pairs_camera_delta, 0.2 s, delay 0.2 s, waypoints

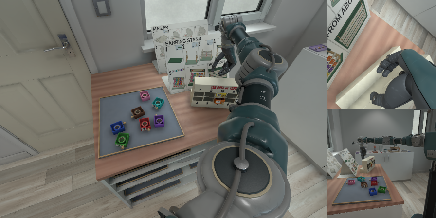R 284 -201 767, -44 72 53, 87 21 45, 40, tips 15 19 124, 24 74 125, 6 74 125, -10 41 66, -21 39 59. Base. Head -50 48. Camera 1420, 0 -67 -74

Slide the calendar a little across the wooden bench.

position x=+0 y=+33 z=+51 rotation rx=+0.4 ry=-4.4 rz=-4.1 thumb thumb_x=+0 thumb_y=+0 thumb_z=+0 index index_x=+0 index_y=+1 index_z=+0 middle middle_x=+0 middle_y=+0 middle_z=+0 ring ring_x=+0 ring_y=+0 ring_z=+0 little little_x=+0 little_y=+0 little_z=+0 | base forward=+0 left=+0 turn_left=+0.0 | head pan=+0.4 tilt=+0.0
